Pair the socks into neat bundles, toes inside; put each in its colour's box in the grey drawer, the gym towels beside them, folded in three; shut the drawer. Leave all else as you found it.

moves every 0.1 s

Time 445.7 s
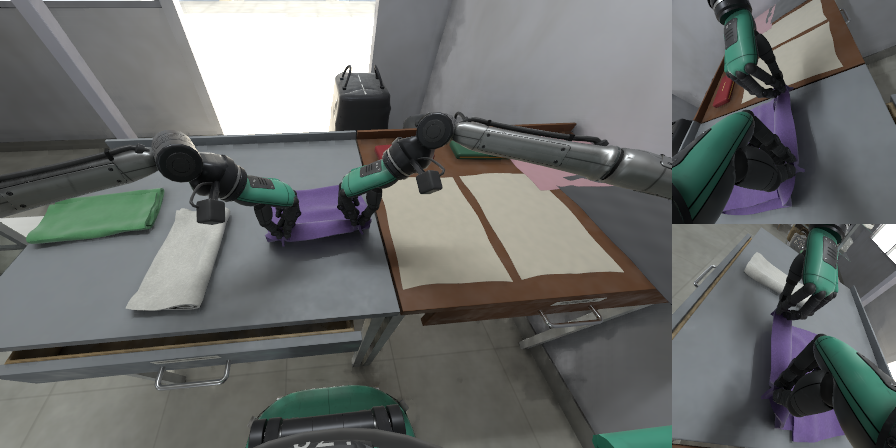C551 R511594332498600492401499515000t512536625i517549625m504551626r487547622l472549609e604539285 L474595323504600494412500453000t513463625i520451625m503449626r487453622l473451610e385541264 E495542

R494491527498508499500 L497490527498492500500e508493512
R493493528499509499500 L497493527498491500500
R493496528499509499500 L497497527498491501500i499515493
R493498529499509499500 L497498528498491501500
R493501529498509499500 L497501528498491501500
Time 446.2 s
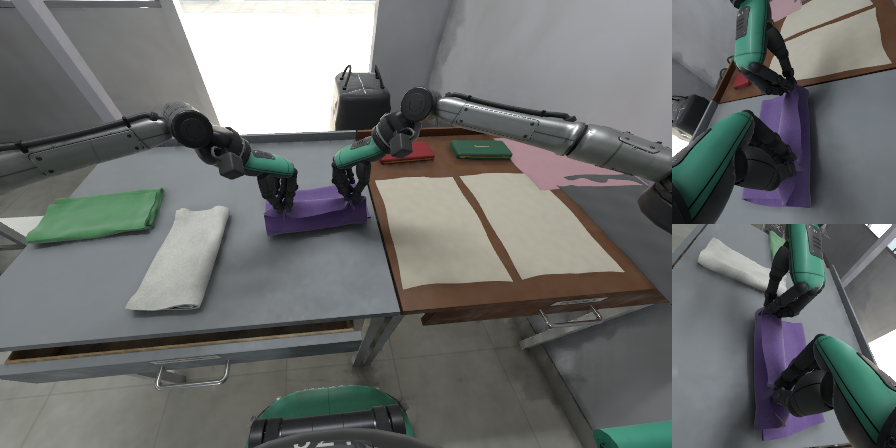C551 R507591347498599489405502530000t512536625i517549625m504551626r487547622l472549609e596538292 L472593338504599490421497439000t514462625i522449626m503449626r487453622l473451610e390539270 E495542

R493503528498509499500 L496502528498491501500
R493504528498509498500 L496503528498490501500
R494506528499509498500e479498511 L497506527498490501500
R494510527499510498500e479499510 L497511525498490501500
R494515524499511498500e480503508 L497516523498489502500
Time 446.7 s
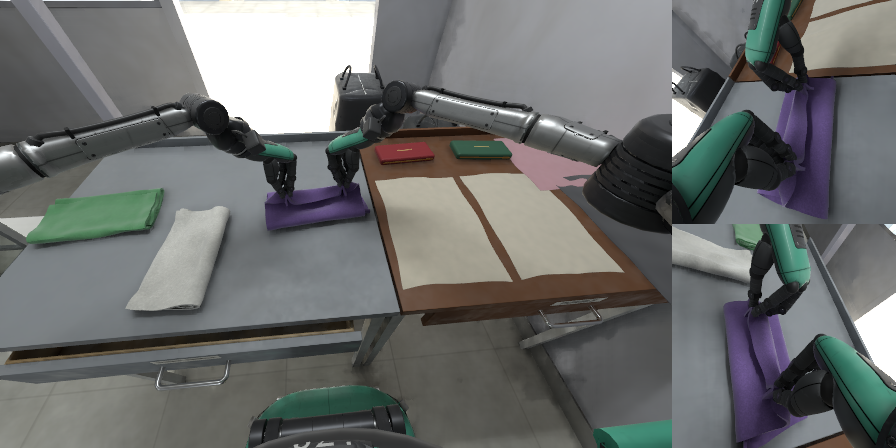C551 R504595362499599485412506546000t512536625i517549625m504551626r487547622l472549609e584538298 L471597352505599485433492426000t514462625i522449626m503449626r487453622l473451610e397540277 E495542

R495519519498510498500e481506507 L498519520498489502500
R497520514498509499500e486506505 L499519514499491501500
R498519510499507499500 L499519509499493501500
R499514505500504499500 L499514505499495501500
R499509502500503499500 L500509502500497501500
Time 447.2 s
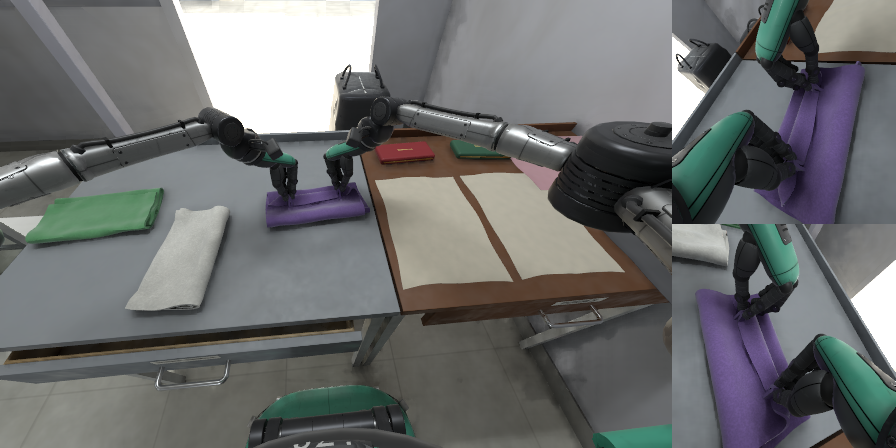C551 R502604367499598482418510557000t512536625i517549625m504551626r487547622l472549609e577542300 L470606358505598483444488418000t514461625i522449626m503448626r487453622l473451610e403543281 E495542

R500505500 L500505500e501498501
R500502500501501500500
hold
hold
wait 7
R500497499 L500498499
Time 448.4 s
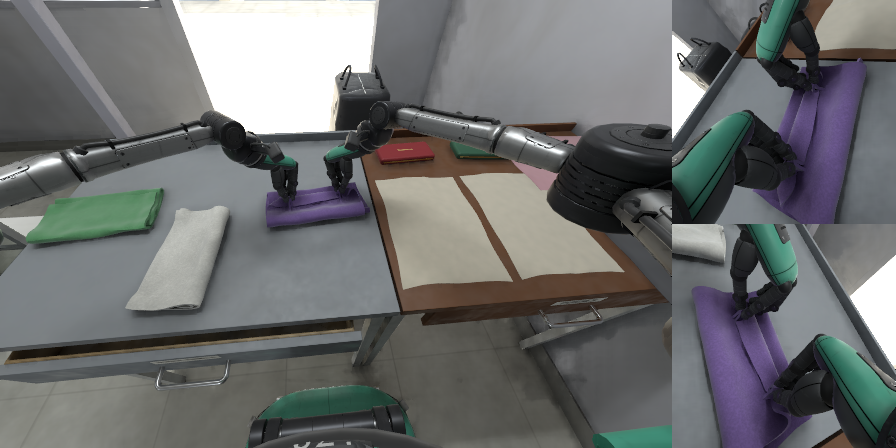C551 R502605368499598482419509558000t512536625i517549625m504551626r487547622l472549609e577542300 L470606358504599483444489418000t514461625i522449626m503448626r487453622l473451610e403542281 E495542

R500495497 L500495498
R501492495 L501492495
R501491493 L501490493
R501489491 L501489491
R501489489 L501489489
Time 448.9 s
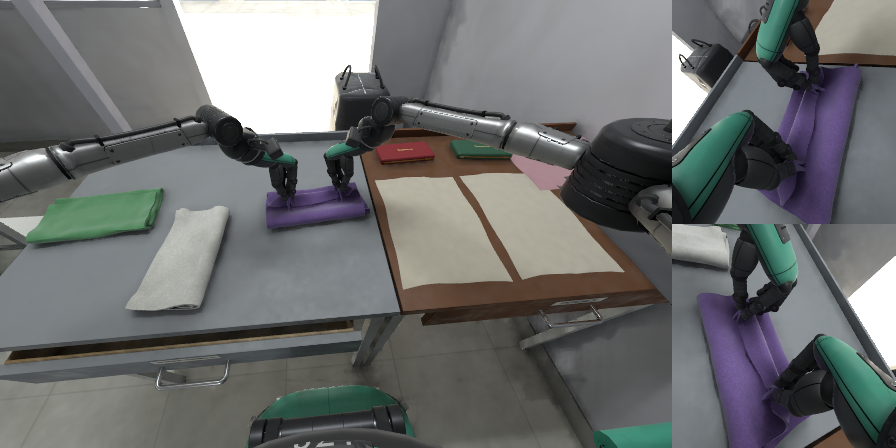C551 R503602365499598483419509558000t512536625i517549625m504551626r487547622l472549609e580540299 L470603355504599484444489418000t514461625i522449626m503448626r487453622l473451610e401540280 E495542

R501491487499500500500 L501491487
R502494486 L502494486
R502497487 L502498487
R502501490 L502501490
R501508496 L500507496
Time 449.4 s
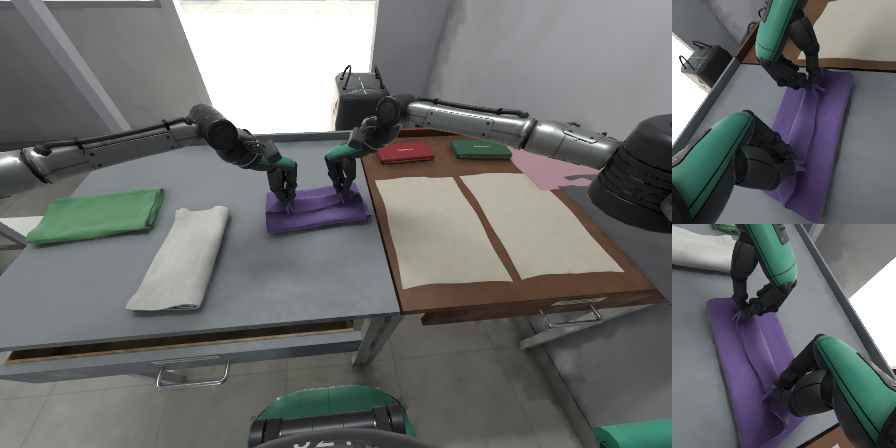C551 R503599358499598482419509558000t512536625i517549625m504551626r487547622l472549609e585538298 L471600349504599484444489418000t514461625i522449626m503448626r487453622l473451610e397539277 E495542

R500513502 L499513502
R499513504 L500514505
R500510505 L500511505
R500507504 L500507503
R500505502e497499501 L500504502
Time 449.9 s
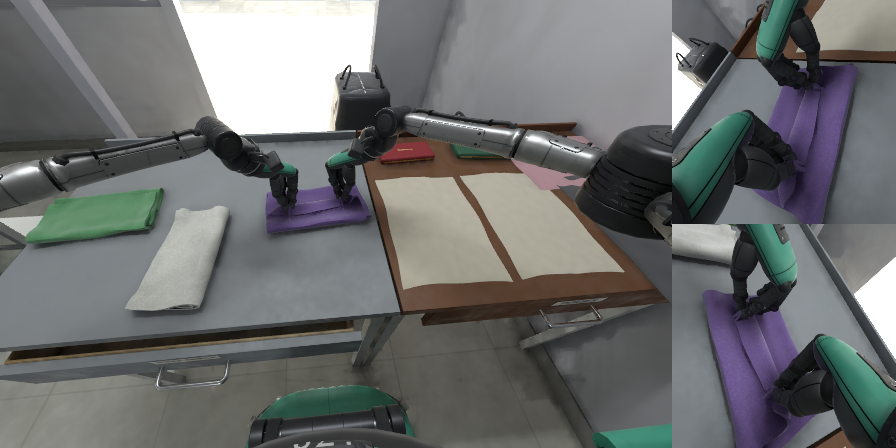C551 R503605360499598482419510558000t512536625i517549625m504551626r487547622l472549609e583541298 L471606350505598483444489418000t514461625i522449626m503448626r487453622l473451610e399542278 E495542

L500502501
R500500501
hold
hold
hold
Rt506532486i502487494 Lm502509496
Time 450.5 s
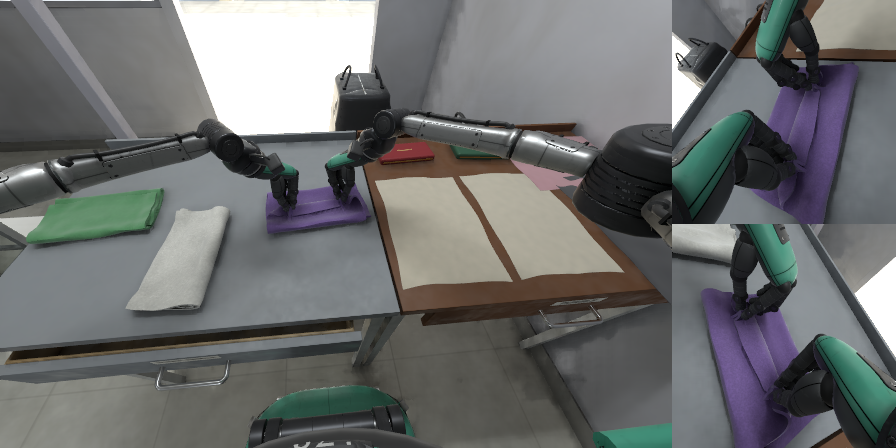C551 R503606361499598482419510558000t512536625i517549625m504551626r487547622l472549609e583541298 L471607351504599483444489418000t514461625i522449626m503448626r487453622l473451610e399542278 E495542

Rt505520492i503496498m501500498r499508501l498507502 Lt503482492i498506497m501500498r499492501l498493501
Rt503497498i502516501m500516500r499518502l496519502 Lt501506499i499487501m501486500r499480501l497481502
Rt501480500i499525501m500528500r500526501l500525501 Lt501522500i500476500m501474501r499472500l499473500
Rt501474500i499525500m500525500r500525500l501521499 Lt501527500i499476499m501478500r500479500l501476499
Ri500520499m500516500r501515498l502513499 Li500481498m501484499r502490499
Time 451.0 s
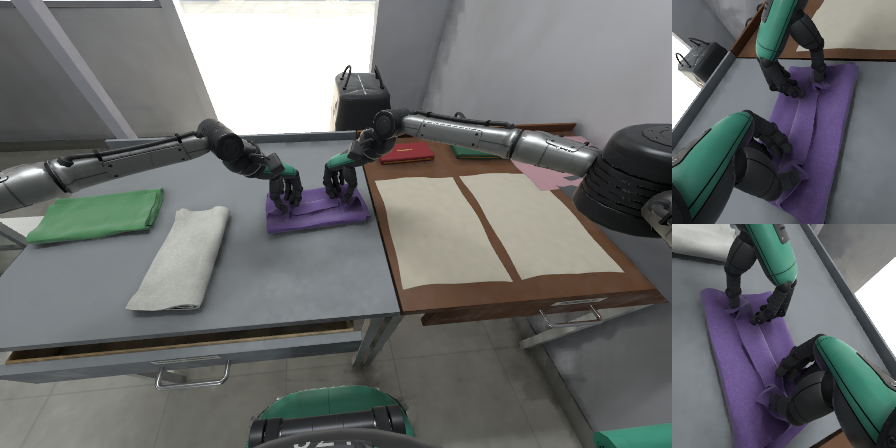C551 R503606361499598482419510558035t515522625i521570626m504574625r487572623l471573611e583541298 L471607351504599483444489418035t515478625i521429626m504426626r486428623l471425611e399542278 E495542

Rt500492500i500509499m500505500r501508499l501509499 Lt500509500i499491499m500494499r501493499l501493499
Rl501506499 Lt500502500i500497500r501495499l501497499
hold
Lt500499500
hold
R500499499
